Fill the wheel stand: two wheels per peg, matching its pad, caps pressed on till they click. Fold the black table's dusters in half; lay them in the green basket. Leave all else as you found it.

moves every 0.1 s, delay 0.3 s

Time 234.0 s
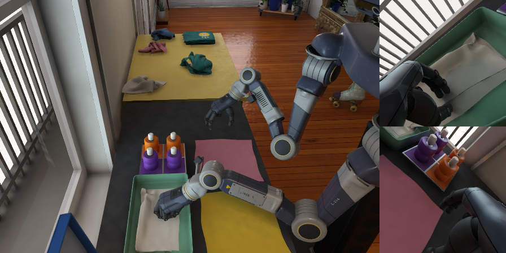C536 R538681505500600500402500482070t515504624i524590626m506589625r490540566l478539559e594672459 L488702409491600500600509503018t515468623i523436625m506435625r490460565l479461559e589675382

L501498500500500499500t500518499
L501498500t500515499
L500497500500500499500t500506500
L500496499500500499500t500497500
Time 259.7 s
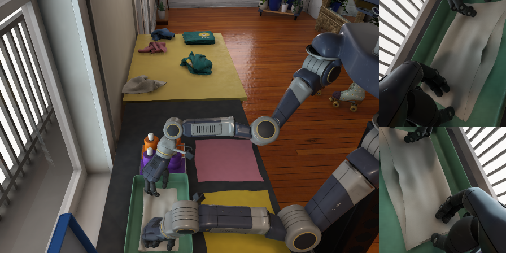C536 R478701436507600506429510430025t515527624i524567626m507567625r490540566l478539560e567647450 L484701382508600494581490443025t515473625i524433625m506433625r490460566l479461560e574664368

R501497501i500500499m499500500 L501497500
R501493501m499500500 L501493500
R501489501 L501489501
R502487501m500499500 L501487501m500501500
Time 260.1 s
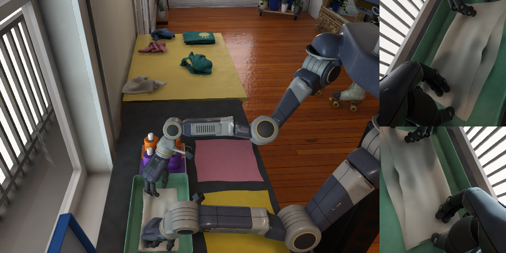C536 R478701436507599507430510430024t515527624i524567626m507567626r490540566l478539560e567647450 L484701381508600494581490443025t515473625i524434625m507433625r490460566l479461560e574664368

R502489500 L501488501
R501492500 L501491501
R501495501 L501495501
hold
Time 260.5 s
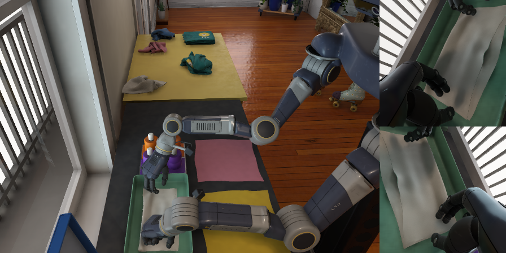C536 R478696436507600507429510430024t515527624i524566625m506567626r490540566l478539560e567646449 L484696381508600494581490443024t515473625i524434625m507433625r490460566l479461560e574663368

R501499500
hold
R501498501t500496500i500504500m500504500 L501498501t500504500i500496500m500496500
R502494501499502501500t500487500i500512500m500513500 L503493501501499501500t500512500i500488500m500488500
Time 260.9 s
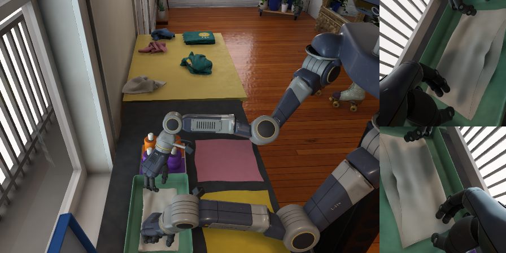C536 R478695436507599507429510430024t515527624i524566625m506566625r490540566l478539560e567646449 L484695382508600494581490443024t515473625i524434625m507434625r490460566l479461560e573663368

R504488501498504502500t500479500i500520501m500520500 L505487501502497502500t500520500i500480500m500480500
R508482501497507503500t500481500i500518500m500518500e511503488 L509481502502495504500t500519500i500481500m499482500
R511478502497509504500e515504486 L512477504502493505500
R517480504497510504500e520509487 L519479505502492504500m500495500
